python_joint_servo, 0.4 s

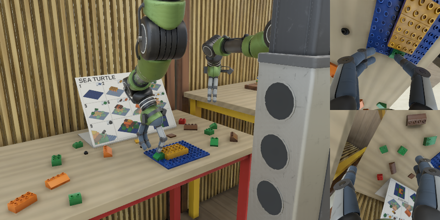R joints -6 12 77 -30 -61 -128, 590 -215 161, 0 0 -100, -80 60 0, 126, tips 0 -75 146, 12 74 147, -12 74 147. L joints -4 8 61 21 -103 30, 410 156 43, 0 -1 -100, -89 -45 1, 41, tips 0 29 146, 12 -29 147, -12 -29 146. Torso joints 811. Base. Camera -451 475 438, 88 -38 -27, -40 -92 -1
right.servo_j([-0.108, 0.205, 1.335, -0.530, -1.058, -2.238])
right.gripper.move(0.126)
right.move_thumb(0.000, -0.075, 0.146)
right.move_index(0.012, 0.074, 0.147)
right.move_middle(-0.012, 0.074, 0.147)
left.servo_j([-0.078, 0.138, 1.058, 0.358, -1.806, 0.517])
left.gripper.move(0.041)
left.move_thumb(0.000, 0.029, 0.146)
left.move_index(0.012, -0.029, 0.147)
left.move_middle(-0.012, -0.029, 0.146)
torso.move(0.811)
base.move(0.000, 0.000, 0.000)

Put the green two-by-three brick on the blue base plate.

right.servo_j([-0.109, 0.202, 1.341, -0.530, -1.060, -2.238])
left.servo_j([-0.084, 0.114, 1.124, 0.356, -1.835, 0.538])
left.gripper.move(0.042)
left.move_index(0.012, -0.030, 0.147)
